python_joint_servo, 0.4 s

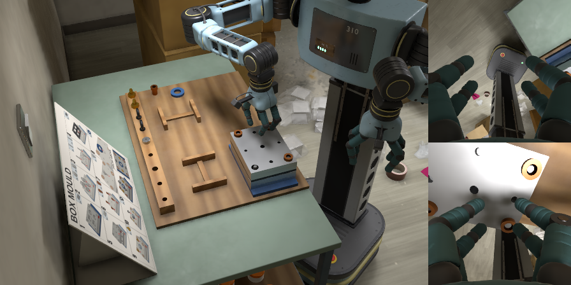R joints 84 33 -80 114 -90 97 7, 386 -63 135, -4 2 -100, -27 -96 -1, 35, tips 19 -25 131, 19 26 131, -19 25 131, -19 -26 131. L joints 110 66 -89 111 -75 105 -20, 420 279 247, -1 0 -100, 39 -92 0, 61, tips 19 39 131, 19 -39 131, -19 -38 131, -19 38 131. Torso joints 727. Base. Camera 1223 560 1037, -53 -51 -68, -67 74 -4
right.servo_j([1.459, 0.575, -1.390, 1.997, -1.572, 1.700, 0.114])
right.gripper.move(0.035)
right.move_thumb(0.019, -0.025, 0.131)
right.move_index(0.019, 0.026, 0.131)
right.move_middle(-0.019, 0.025, 0.131)
right.move_ring(-0.019, -0.026, 0.131)
left.servo_j([1.924, 1.148, -1.557, 1.936, -1.304, 1.829, -0.349])
left.gripper.move(0.061)
left.move_thumb(0.019, 0.039, 0.131)
left.move_index(0.019, -0.039, 0.131)
left.move_middle(-0.019, -0.038, 0.131)
left.move_ring(-0.019, 0.038, 0.131)
torso.move(0.727)
base.move(0.000, 0.000, 0.000)

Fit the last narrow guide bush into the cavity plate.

right.servo_j([1.391, 1.039, -1.341, 2.144, -1.519, 1.695, -0.200])
left.servo_j([1.924, 1.148, -1.558, 1.936, -1.305, 1.830, -0.349])
